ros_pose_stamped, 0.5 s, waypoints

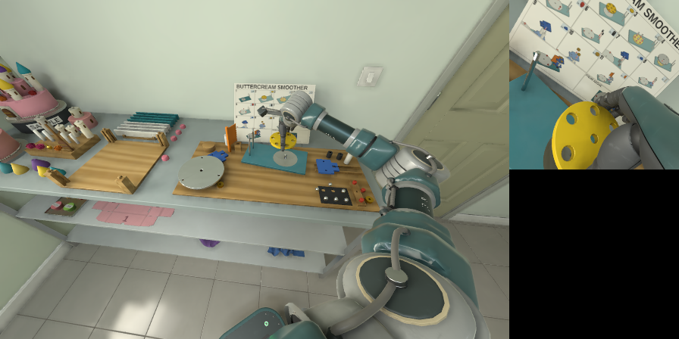R 585 -429 127, 2 -1 -100, 84 -54 2, 96, tips 15 -18 121, 21 107 124, 4 106 126, -12 101 122, -28 97 106. Base. Head -29 46. Camera 123 -45 554, 61 -33 -72, -48 -88 0
pose: {position: {x: 0.5853, y: -0.4286, z: 0.1271}, orientation: {x: 0.877, y: 0.480, z: 0.007, w: 0.009}}
gripper: {position: 0.0960}
thumb: {thumb_x: 0.0150, thumb_y: -0.0175, thumb_z: 0.1211}
index: {index_x: 0.0207, index_y: 0.1067, index_z: 0.1238}
middle: {middle_x: 0.0040, middle_y: 0.1056, middle_z: 0.1256}
ring: {ring_x: -0.0124, ring_y: 0.1012, ring_z: 0.1218}
little: {little_x: -0.0277, little_y: 0.0973, little_z: 0.1059}
base: {forward: 0.0000, left: 0.0000, turn_left: 0.000}
head: {pan: -0.501, tilt: 0.801}

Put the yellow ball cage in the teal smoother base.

pose: {position: {x: 0.5708, y: -0.4457, z: 0.0605}, orientation: {x: 0.886, y: 0.464, z: 0.007, w: 0.009}}
gripper: {position: 0.0936}
thumb: {thumb_x: 0.0150, thumb_y: 0.0088, thumb_z: 0.1271}
index: {index_x: 0.0194, index_y: 0.0939, index_z: 0.1278}
middle: {middle_x: 0.0039, middle_y: 0.0996, middle_z: 0.1262}
ring: {ring_x: -0.0115, ring_y: 0.0974, ring_z: 0.1225}
little: {little_x: -0.0287, little_y: 0.1002, little_z: 0.1045}
head: {pan: -0.499, tilt: 0.801}
